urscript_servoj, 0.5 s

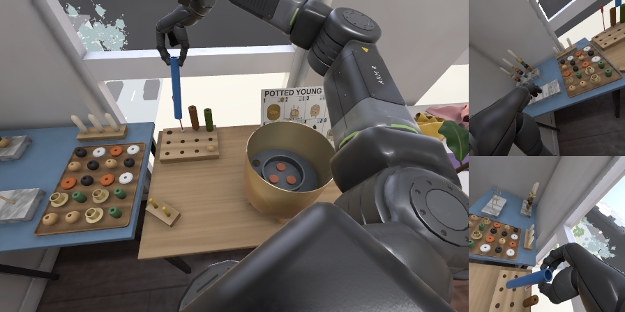R joints 99 45 -84 69 105 -65 -12, 607 -236 391, -2 12 -99, 80 60 6, 16, tips 15 32 123, 24 64 125, 6 63 125, -10 43 56, -22 42 51. L joints 101 97 -86 121 89 -65 11, 372 403 339, -1 0 -100, -97 26 0, 96, tips 14 31 112, 21 -124 112, 4 -125 113, -13 -125 110, -29 -121 89. Torso joints 313. Base. Head -36 52. Camera 65 -43 676, 48 -36 -80, -59 -81 2
servoj([1.7324, 0.7860, -1.4581, 1.2100, 1.8384, -1.1305, -0.2051]) # right
rq_move(213) # right
set_thumb([0.015, 0.032, 0.123]) # right
set_index([0.024, 0.064, 0.125]) # right
set_middle([0.006, 0.063, 0.125]) # right
set_ring([-0.010, 0.043, 0.056]) # right
set_little([-0.022, 0.042, 0.051]) # right
servoj([1.7555, 1.6884, -1.5016, 2.1134, 1.5616, -1.1411, 0.1905]) # left
rq_move(0) # left
set_thumb([0.014, 0.031, 0.112]) # left
set_index([0.021, -0.124, 0.112]) # left
set_middle([0.004, -0.125, 0.113]) # left
set_ring([-0.013, -0.125, 0.110]) # left
set_little([-0.029, -0.121, 0.089]) # left
set_torso([0.313])
set_base([0.000, 0.000, 0.0000])
set_head([-0.6290, 0.9035])

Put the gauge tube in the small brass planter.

servoj([1.6754, 0.9563, -1.2944, 1.1746, 2.3233, -1.6130, -0.5232]) # right
rq_move(253) # right
set_thumb([0.018, 0.054, 0.115]) # right
set_index([0.022, 0.051, 0.121]) # right
set_middle([0.006, 0.052, 0.120]) # right
set_ring([-0.011, 0.042, 0.056]) # right
set_little([-0.021, 0.041, 0.051]) # right
servoj([1.7555, 1.6891, -1.5033, 2.1149, 1.5595, -1.1394, 0.1914]) # left
set_thumb([0.015, 0.031, 0.112]) # left
set_index([0.021, -0.124, 0.111]) # left
set_little([-0.029, -0.121, 0.088]) # left
set_head([-0.6274, 0.9035])
